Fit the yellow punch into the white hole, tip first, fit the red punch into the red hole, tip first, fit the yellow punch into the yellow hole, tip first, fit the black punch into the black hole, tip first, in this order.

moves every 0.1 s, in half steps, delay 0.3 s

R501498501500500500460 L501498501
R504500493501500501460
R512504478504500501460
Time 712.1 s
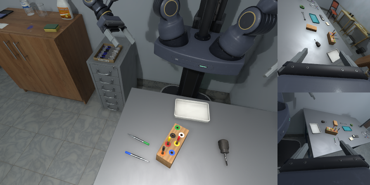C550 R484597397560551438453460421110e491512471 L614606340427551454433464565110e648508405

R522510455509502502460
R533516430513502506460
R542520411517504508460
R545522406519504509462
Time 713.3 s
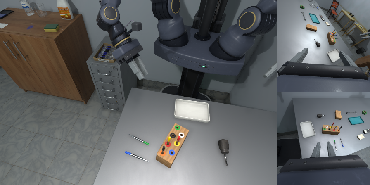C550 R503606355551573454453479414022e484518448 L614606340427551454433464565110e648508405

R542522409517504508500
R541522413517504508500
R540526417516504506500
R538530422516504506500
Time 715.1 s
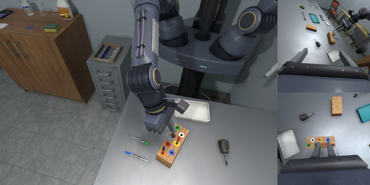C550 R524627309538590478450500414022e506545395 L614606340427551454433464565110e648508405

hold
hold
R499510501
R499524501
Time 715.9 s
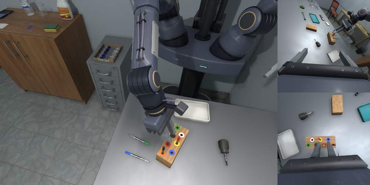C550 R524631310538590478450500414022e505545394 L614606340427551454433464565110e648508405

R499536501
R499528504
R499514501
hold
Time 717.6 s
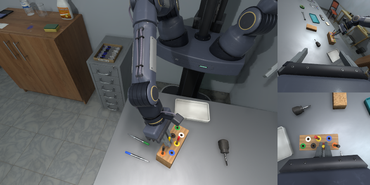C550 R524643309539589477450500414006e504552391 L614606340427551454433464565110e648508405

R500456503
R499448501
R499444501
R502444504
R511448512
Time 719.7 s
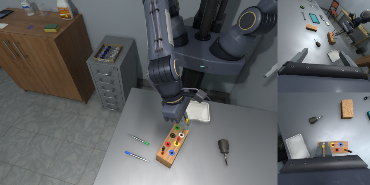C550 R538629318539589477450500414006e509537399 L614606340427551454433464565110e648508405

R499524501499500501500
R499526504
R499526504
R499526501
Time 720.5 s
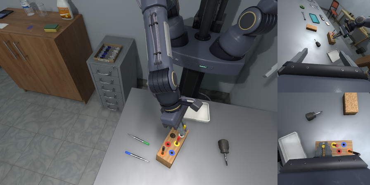C550 R537640318538590477450499414006e509541396 L614606340427551454433464565110e648508405

R499504501
hold
hold
hold
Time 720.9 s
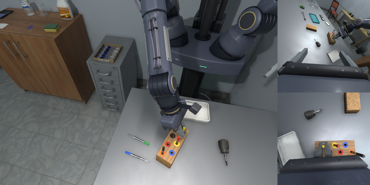C550 R537643318538590477450499414006e508543395 L614606340427551454433464565110e648508405

hold
R499500501
hold
hold
R499500501500500500515
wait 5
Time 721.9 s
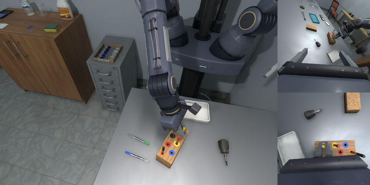C550 R537643318538590478450500414015e508544394 L614606340427551454433464565110e648508405

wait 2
R499486501
R499472501
R500454503
R499446504
R499438501
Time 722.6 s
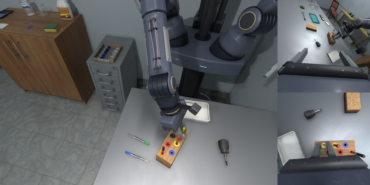C550 R537642318538590477450500414021e508544395 L614606340427551454433464565110e648508405

R499438499500498500500
R492450488500488500500
R482462475500476500500
R476484470501470499500
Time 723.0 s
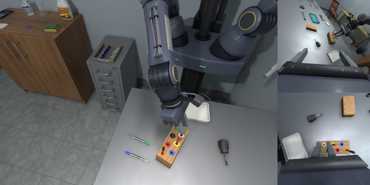C550 R537632318538590477450499414021e509538398 L614606340427551454433464565110e648508405

R476498470500472500500
R485514481500480500500
R492518490500488500500
R496514499
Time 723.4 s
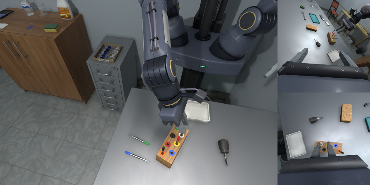C550 R534624314541590483462500407021e508541396 L614606340427551454433464565110e648508405

hold
R500500503
hold
R500502503
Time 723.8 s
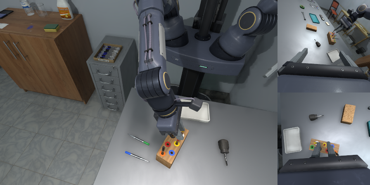C550 R532627310542590488472500404021e508549392 L614606340427551454433464565110e648508405

R499510501
R500522500
R500534500
R499540501
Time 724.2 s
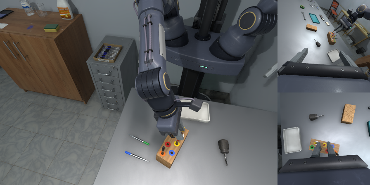C550 R532628311542590488472500404021e508549392 L614606340427551454433464565110e648508405

R499544504
R499542501
R499536501
R499530501
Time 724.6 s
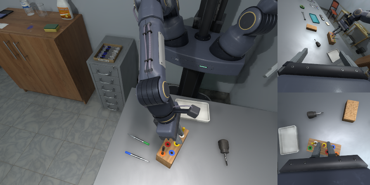C550 R532635310542590488472500404021e508552390 L614606340427551454433464565110e648508405

R500516503
hold
hold
R500498503500500500478
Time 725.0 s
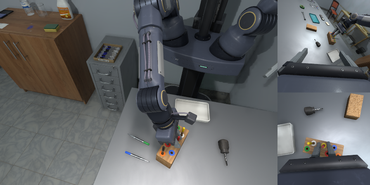C550 R532643310542590488472500404021e507556388 L614606340427551454433464565110e648508405

hold
R497498503
hold
hold
hold
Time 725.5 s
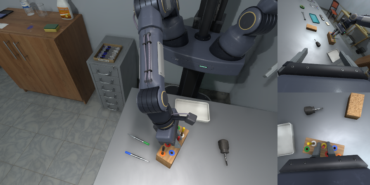C550 R532643310542590488472500404013e507557388 L614606340427551454433464565110e648508405

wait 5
R497496503
hold
hold
R500498503
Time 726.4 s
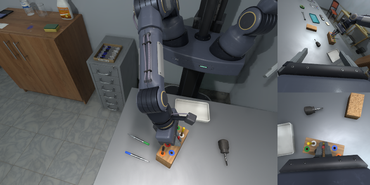C550 R532643310543590488472500404006e507557388 L614606340427551454433464565110e648508405

R500496503
R500486503
R500474503
R500460503
R500450503
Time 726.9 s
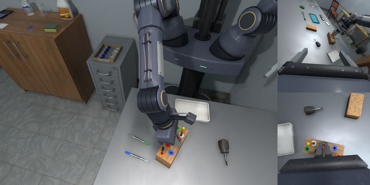C550 R532643310542590488472500404006e507556388 L614606340427551454433464565110e648508405

R499444501
R497446503
R490448502500502500500
R480454501500506500500
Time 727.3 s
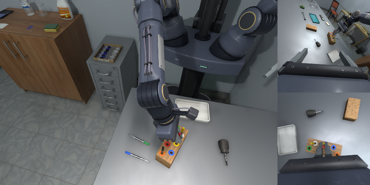C550 R532637310542590488472500404006e508552390 L614606340427551454433464565110e648508405

R466476499499510499500
R457502499500512500500
R467520500500510500500
R486522501
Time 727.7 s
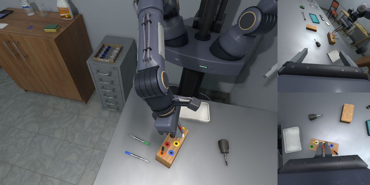C550 R530625310542590487470500405006e508548392 L614606340427551454433464565110e648508405

R496514502
hold
hold
hold
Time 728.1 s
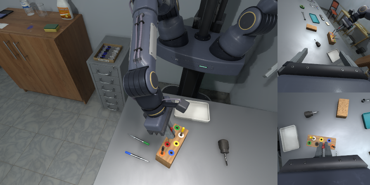C550 R524628310541590484464500407006e505549393 L614606340427551454433464565110e648508405

R499508504
R499518504
R499524504
R499526501
R499526501
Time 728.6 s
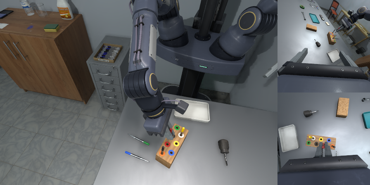C550 R524629310541590484464500407006e505549393 L614606340427551454433464565110e648508405

R499526501
R500524503
R500524503
R500522503
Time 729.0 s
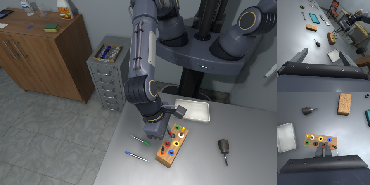C550 R524634310541590484464500407006e504552391 L614606340427551454433464565110e648508405

R500520503
R497516503
R497512503
hold
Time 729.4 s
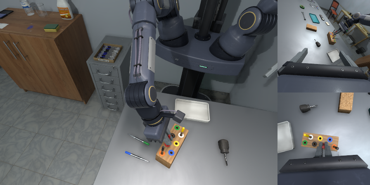C550 R524639310541590484464500407006e504554390 L614606340427551454433464565110e648508405

hold
R500498503
hold
hold
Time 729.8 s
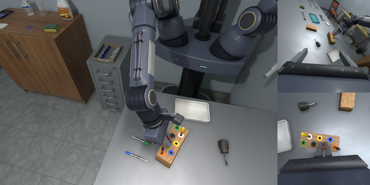C550 R524643310541590484464500407006e504556390 L614606340427551454433464565110e648508405

hold
Re492506500
hold
R500498503
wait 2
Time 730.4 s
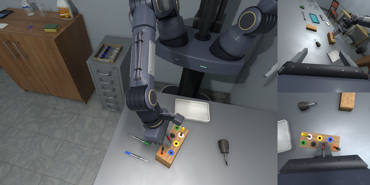C550 R524643310541590484464500407006e503556390 L614606340427551454433464565110e648508405

R500498503500500500515
hold
hold
hold
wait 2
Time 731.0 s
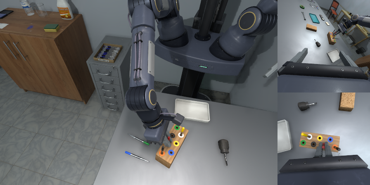C550 R524643310541590484464500407015e503556390 L614606340427551454433464565110e648508405

hold
hold
R500486503
R500472503
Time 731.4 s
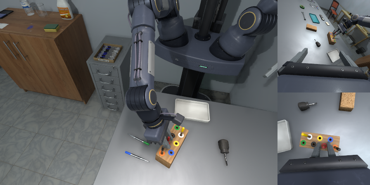C550 R524643310541590484464500407021e503556390 L614606340427551454433464565110e648508405

R499454501
R499444501
R500438503
R505440507500498500500
R524450519502490504500
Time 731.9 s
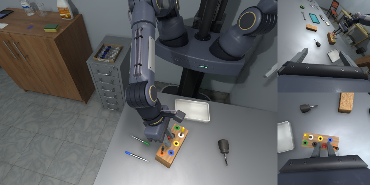C550 R524638310541590484464500407021e503554391 L614606340427551454433464565110e648508405

R541466532502480510500
R555484541504474514500
R553500540505474512500
R538514529503482508500
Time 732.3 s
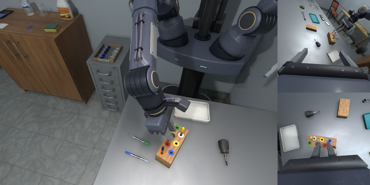C550 R526626311540590485466500406021e505547394 L614606340427551454433464565110e648508405

R519518517502490504500
R508514510
hold
hold
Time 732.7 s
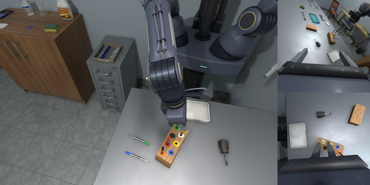C550 R535625318535593494482500402021e511542395 L614606340427551454433464565110e648508405

hold
R499508501
R499520501
R499532501
R499536501
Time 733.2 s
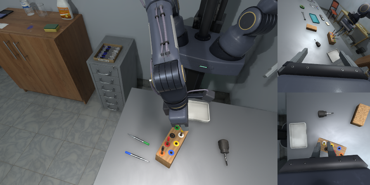C550 R537628319534594495484500401021e512542394 L614606340427551454433464565110e648508405

R500540503499498501500
R499540504
R497534503
R499526501
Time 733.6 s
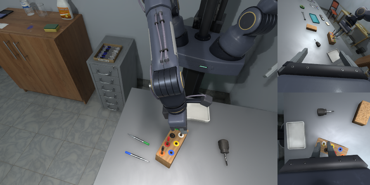C550 R537633319534594495484500401021e512545393 L614606340427551454433464565110e648508405

R500514503
R500504503
hold
R499498501499500499478
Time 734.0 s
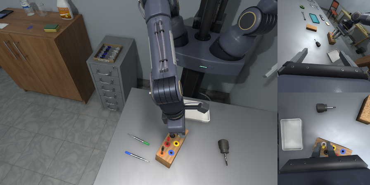C550 R537641319533594495485500401021e512549391 L614606340427551454433464565110e648508405

hold
hold
hold
hold
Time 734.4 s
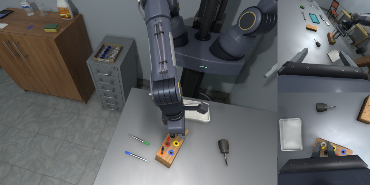C550 R537642319534594495485500401021e511549391 L614606340427551454433464565110e648508405

hold
hold
hold
R500484503
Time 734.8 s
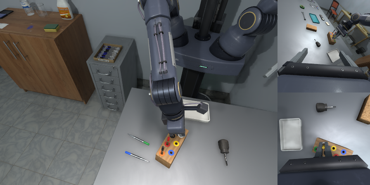C550 R537642319534594494485500401007e511549391 L614606340427551454433464565110e648508405

R499470501
R499456501
R500448503
R500444503
R499444501
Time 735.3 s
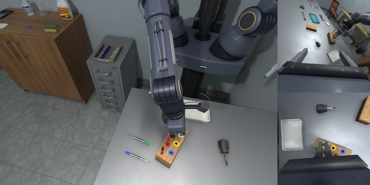C550 R537639319534594494485499401007e511548391 L614606340427551454433464565110e648508405

R491448492
R483458480
R476480467
R473506462
